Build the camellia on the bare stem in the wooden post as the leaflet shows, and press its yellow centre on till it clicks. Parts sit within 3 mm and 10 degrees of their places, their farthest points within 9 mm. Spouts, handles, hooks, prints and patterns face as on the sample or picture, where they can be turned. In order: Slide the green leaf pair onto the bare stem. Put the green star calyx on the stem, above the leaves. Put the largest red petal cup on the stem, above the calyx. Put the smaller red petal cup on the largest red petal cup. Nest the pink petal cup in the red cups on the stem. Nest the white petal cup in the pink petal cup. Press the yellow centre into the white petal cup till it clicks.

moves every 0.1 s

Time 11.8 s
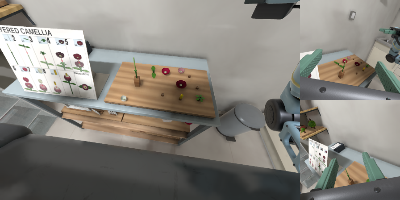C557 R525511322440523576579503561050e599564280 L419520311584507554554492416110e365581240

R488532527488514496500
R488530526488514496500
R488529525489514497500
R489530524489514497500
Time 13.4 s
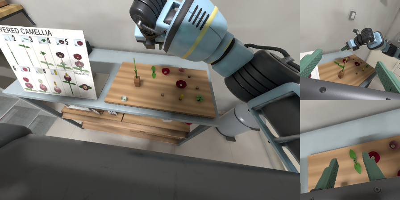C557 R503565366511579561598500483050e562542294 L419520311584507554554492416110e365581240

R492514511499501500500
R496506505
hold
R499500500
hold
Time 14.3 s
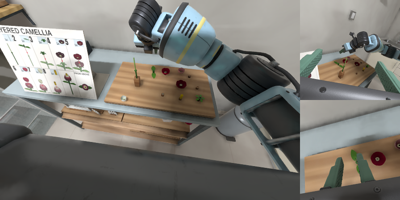C557 R502573369511579561598500482028e559545294 L419520311584507554554492416110e365581240

R505535504
R506539504500501500500
R505537504
R504529503
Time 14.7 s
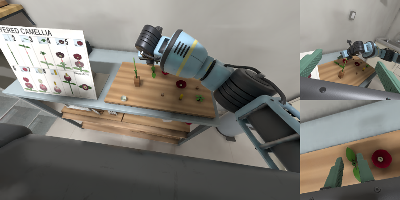C557 R505589370512579560598500481028e560554293 L419520311584507554554492416110e365581240

R503518502
R501509501
hold
hold
hold
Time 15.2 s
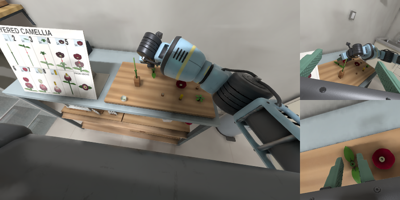C557 R505593371512579561598500482028e561556292 L419520311584507554554492416110e365581240

R500505499500500501497
R500511499
R500517500
R500519500500500500497
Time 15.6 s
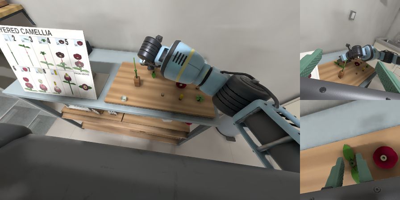C557 R505597371511579560598501481025e561558292 L419520311584507554554492416110e365581240

R500515500
R500511500500500500497
R500506499
R500502499500500500497
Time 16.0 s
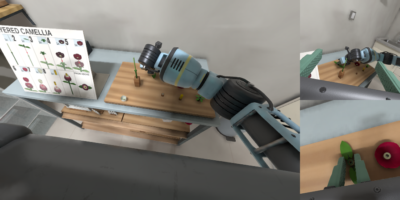C557 R505602370511579560598501481019e561561291 L419520311584507554554492416110e365581240

hold
R500500500500500500497
hold
R500500500500500500497
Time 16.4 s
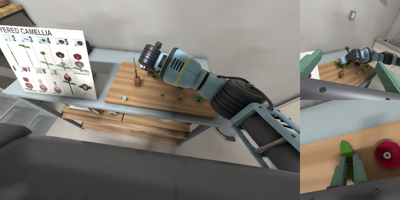C557 R505602370511579561598501482013e561561291 L419520311584507554554492416110e365581240

hold
hold
R500499500
R500494500
R500486501
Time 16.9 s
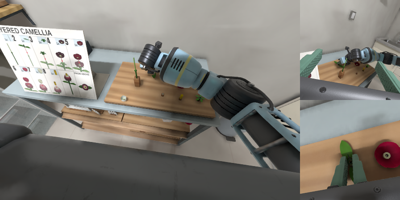C557 R505601370511579561598501482012e561561291 L419520311584507554554492416110e365581240

R499479500500498500500
R498475499500496500500
R498475498500491500500
R497478497500485500500
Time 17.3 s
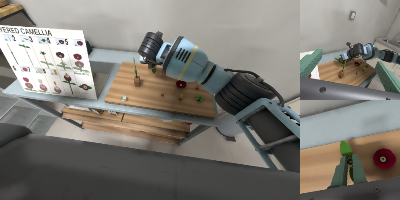C557 R504591370506579561599501489012e564556292 L419520311584507554554492416110e365581240

R496481497500482500500
R496482498500482500500
R496484497500482500500
R496485496500482500500
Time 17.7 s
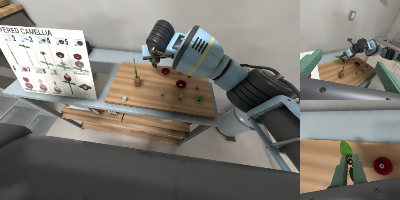C557 R503583369490579561599500517012e571553292 L419520311584507554554492416110e365581240

R496485497500482500500
R496484497500482500500
R496485496499483500500
R496485496499482500500
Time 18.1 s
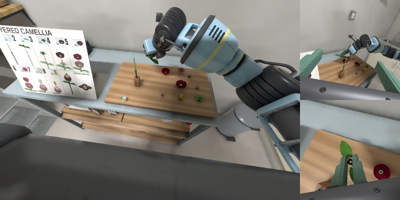C557 R501576367474579555590500543012e575550292 L419520311584507554554492416110e365581240

R496485496500482500500
R496486495500482501500
R496486495500482500500
R496485495500482500500
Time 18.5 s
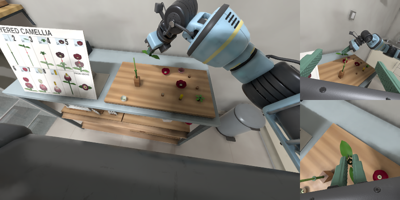C557 R499569365460579546575500566012e578548292 L419520311584507554554492416110e365581240

R496485494500482500500
R496485492500482500500
R496484492500482500500
R495484491500482500500
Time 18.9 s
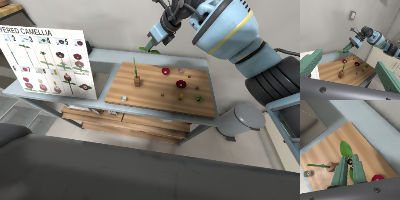C557 R497563362448579533554500584012e577545292 L419520311584507554554492416110e365581240

R494484489500483500500
R493483486500484500500
R494487486500490500500
R494493487500496500500
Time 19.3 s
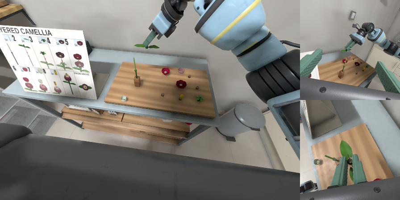C557 R495556356443579521535500594012e575542293 L419520311584507554554492416110e365581240

R496497491
hold
hold
hold
hold
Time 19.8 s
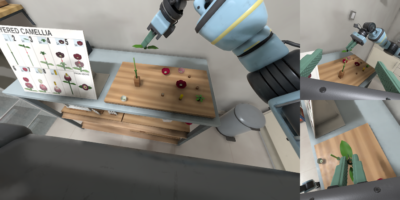C557 R494555354442579521534500594012e576542293 L419520311584507554554492416110e365581240

R496501497
R492503494
R487504490
R483503487
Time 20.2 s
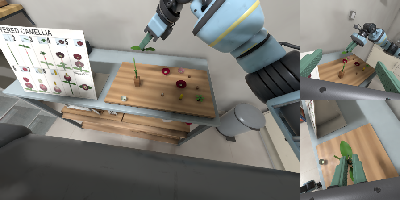C557 R490556351442579521534500594012e575543293 L419520311584507554554492416110e365581240

R481503486
R481503486
R485503489
R491503493
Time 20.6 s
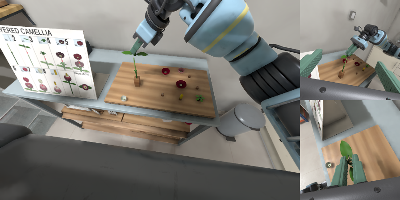C557 R483557346442579521534500594012e572544293 L419520311584507554554492416110e365581240

R496503496
R499504499
R500505500
R500506500
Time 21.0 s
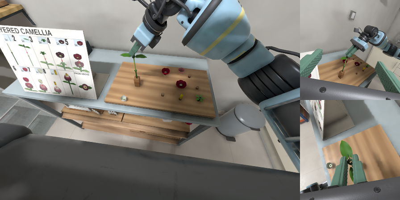C557 R481559345442579521534500594012e572545293 L419520311584507554554492416110e365581240

R500508500
R500510500
R500513500
R500517500
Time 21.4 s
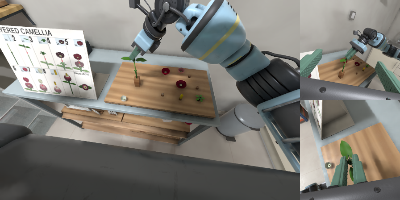C557 R481564344442579521534500594012e573547293 L419520311584507554554492416110e365581240

R500520500
R500521500
R500519500
R500516500
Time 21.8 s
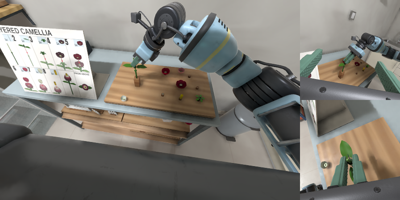C557 R481572344442579521534500594012e574552292 L419520311584507554554492416110e365581240

R500511500
R500508500
hold
hold
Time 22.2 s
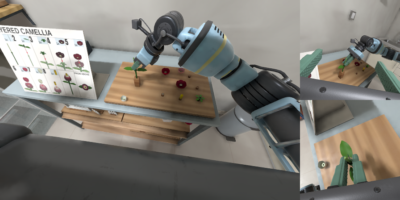C557 R481576345442579521534500594012e574554292 L419520311584507554554492416110e365581240

R500500500500500500540
R500498500500500500540
R500492500500500500540
R500484500500500500535
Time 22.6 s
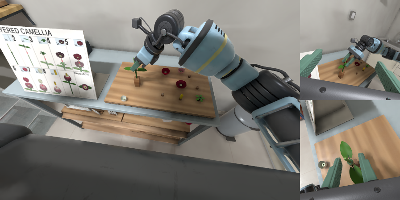C557 R481574345442579521534500594042e574554292 L419520311584507554554492416110e365581240

R500475500
R501468499
R509467497500503500500
R520473494499507499500
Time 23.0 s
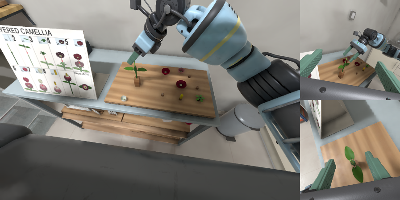C557 R483562344443579522536500593062e575547293 L419520311584507554554492416110e365581240

R533488491499512499500
R543503488499515499500
R546513486499517499500
R544515487499518499500
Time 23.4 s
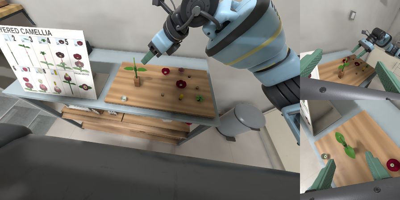C557 R500561339450580533555501583062e590547288 L419520311584507554554492416110e365581240

R541516488498518499500
R539516488498517499500
R539516488499517499500
R539516488499518499500
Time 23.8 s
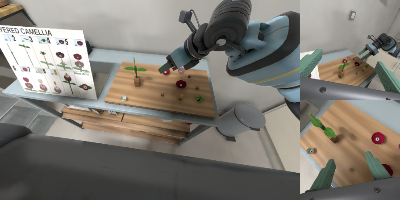C557 R518568334461581544576501566062e605551280 L419520311584507554554492416110e365581240

R539517488498518499500
R540517488498518499500
R541518487499518499500
R542518487499517499500
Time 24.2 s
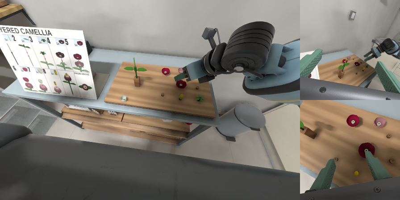C557 R536575328475582551591501542062e616555270 L419520311584507554554492416110e365581240

R544519486499517499500
R545519485499516498500e525500470
R540520486499511499500
R533520489499506500500
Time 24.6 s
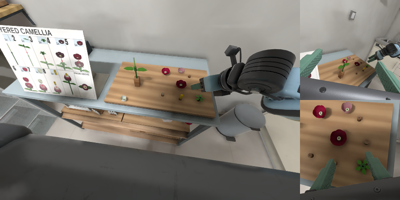C557 R555584322488583554598500521062e628556257 L419520311584507554554492416110e365581240

R522518492499503500500
R512514496
hold
R501502500
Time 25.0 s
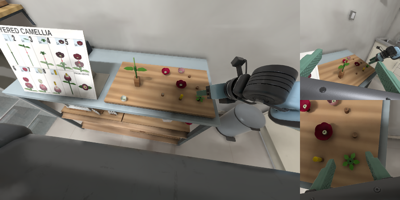C557 R562590320490583554598501518062e632557250 L419520311584507554554492416110e365581240

R500500500
hold
R500501500500500500497
R499507499500501500500
R498514498
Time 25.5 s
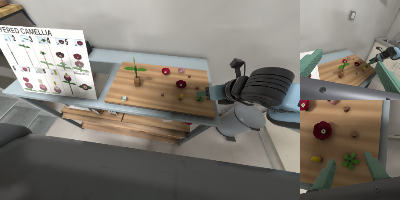C557 R561592319490584554599500517059e631558250 L419520311584507554554492416110e365581240

R497519498500502500497
R498521498
R499518498500501500497
R500513499
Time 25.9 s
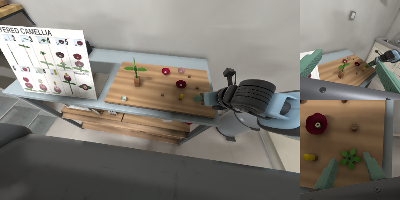C557 R561600319491584554599501515053e631562249 L419520311584507554554492416110e365581240

R499507500500500500497
hold
R500500500500500500497
hold
